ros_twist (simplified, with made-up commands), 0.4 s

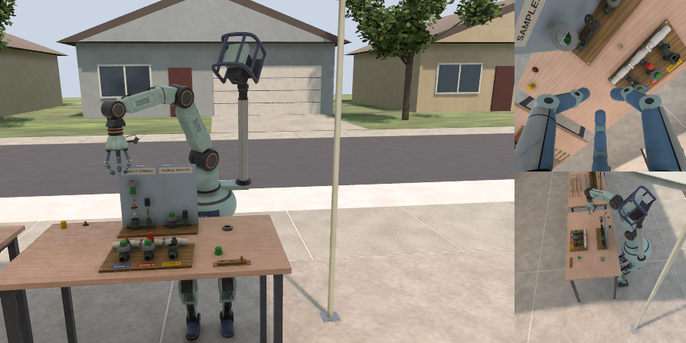R 369 -334 315, -1 0 -100, 98 20 -1, 36, tips 0 -26 146, 22 13 146, -23 13 147. Base. Camera 2027 84 685, -97 9 -23, 10 100 -1

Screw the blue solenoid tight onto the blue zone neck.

twist: {linear: {x: -0.045, y: -0.236, z: -0.070}, angular: {x: 0.01, y: 0.02, z: 0.28}}
gripper: {position: 0.036}
thumb: {thumb_x: 0.000, thumb_y: 0.000, thumb_z: 0.000}
index: {index_x: 0.000, index_y: 0.000, index_z: 0.000}
middle: {middle_x: 0.000, middle_y: 0.000, middle_z: 0.000}
cmd_vel: {linear: {x: 0.000, y: 0.000}, angular: {z: 0.000}}
